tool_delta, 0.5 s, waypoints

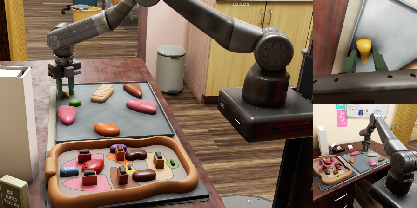R -310 627 1414, 0 100 0, 78 0 62, 33. Camera 1401, 2 42 91, 100 -5 0

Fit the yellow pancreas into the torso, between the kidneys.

R500500488500500500467
